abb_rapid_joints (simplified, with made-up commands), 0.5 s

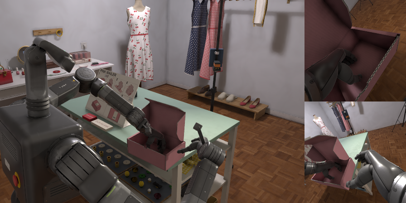R joints 35 38 -10 100 81 -64 36, 539 -184 936, -5 85 -53, 100 5 0, 84, tips 15 -3 124, 21 96 125, 4 96 125, -12 97 122, -28 97 106. L joints 108 18 -121 95 62 -47 77, 539 12 820, -5 1 -100, -95 30 5, 48, tips 15 -16 124, 21 -79 126, 4 -79 126, -12 -78 122, -27 -80 109. Torso joints 228. Base. Camera -204 -765 1516, 63 68 -37, 73 -68 0
T_ROB_R: MoveAbsJ [34.8,38.5,-9.9,100.4,81.0,-64.5,36.0], v10, fine, tool0;
T_ROB_R: g_MoveTo 83.6;
T_ROB_R: Set_thumb [15.3,-2.5,124.2];
T_ROB_R: Set_index [20.9,96.1,125.1];
T_ROB_R: Set_middle [3.9,96.0,125.4];
T_ROB_R: Set_ring [-12.2,97.0,121.7];
T_ROB_R: Set_little [-27.8,97.1,106.1];
T_ROB_L: MoveAbsJ [107.5,17.6,-120.9,95.1,62.0,-47.4,77.0], v10, fine, tool0;
T_ROB_L: g_MoveTo 48.3;
T_ROB_L: Set_thumb [15.2,-15.6,124.1];
T_ROB_L: Set_index [21.3,-79.3,125.9];
T_ROB_L: Set_middle [3.6,-78.6,125.6];
T_ROB_L: Set_ring [-12.5,-78.2,121.7];
T_ROB_L: Set_little [-27.2,-80.5,108.9];
Set_torso [228.3];
Set_base [0.0,0.0,0.0];

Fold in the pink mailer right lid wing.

T_ROB_R: MoveAbsJ [37.8,41.1,-10.4,103.4,80.1,-66.4,32.0], v40, fine, tool0;
T_ROB_R: g_MoveTo 83.8;
T_ROB_R: Set_thumb [15.0,-2.4,124.0];
T_ROB_R: Set_index [20.9,96.0,125.2];
T_ROB_R: Set_middle [3.7,96.4,125.4];
T_ROB_R: Set_little [-27.5,97.0,105.8];
T_ROB_L: MoveAbsJ [106.8,17.3,-122.7,91.3,66.1,-45.1,72.2], v40, fine, tool0;
T_ROB_L: g_MoveTo 46.6;
T_ROB_L: Set_thumb [15.3,-15.6,124.1];
T_ROB_L: Set_index [21.4,-71.8,125.5];
T_ROB_L: Set_middle [3.6,-82.2,126.4];
T_ROB_L: Set_ring [-12.5,-78.1,121.6];
T_ROB_L: Set_little [-27.2,-80.6,108.9];
